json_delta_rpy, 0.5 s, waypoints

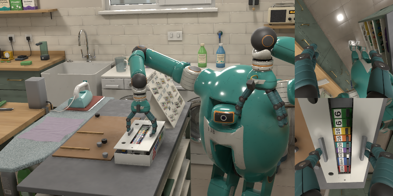R 284 -343 988, 1 1 -100, -50 86 0, 106, tips 0 -64 146, 12 60 147, -12 59 147. L 409 305 1241, 0 0 -100, 0 -100 0, 126, tips 0 75 145, 12 -74 147, -12 -74 147. Base. Camera 1387 793 1647, -68 -67 -30, -69 72 -5

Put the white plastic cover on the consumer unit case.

{"right": {"position": {"x": -0.6, "y": 0.0, "z": -10.2}, "rotation": {"roll": -0.3, "pitch": 1.0, "yaw": 0.0}, "grip": 0.73, "thumb": {"thumb_x": 0.0, "thumb_y": 27.7, "thumb_z": 1.2}, "index": {"index_x": 0.0, "index_y": -21.2, "index_z": 0.8}, "middle": {"middle_x": 0.0, "middle_y": -20.7, "middle_z": 0.9}}, "left": {"position": {"x": -0.2, "y": -0.4, "z": 0.9}, "rotation": {"roll": 0.1, "pitch": 0.2, "yaw": 0.0}}}
